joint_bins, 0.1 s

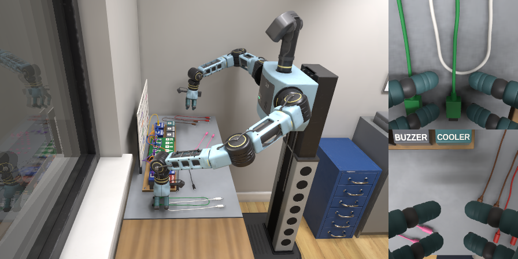R joints 97 82 -110 112 -98 71 -59, 436 -378 135, 12 0 -99, 0 -100 0, 20, tips 19 -18 109, 19 18 109, -19 18 109, -19 -18 109. L joints 65 32 -83 52 77 -71 -69, 574 285 0, 0 0 -100, -1 100 0, 26, tips 19 21 109, 19 -21 109, -19 -21 109, -19 21 109. Torso joints 739. Base. Camera 524 1174 854, -7 -87 -48, -100 6 4

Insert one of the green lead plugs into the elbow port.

128 128 128 128 128 128 128 46 128 128 128 128 128 128 128 128 128 128 128 128 129 126 125 125 131 130 127 60 128 128 128 128 128 128 128 128 128 128 128 128 128 128 128 128
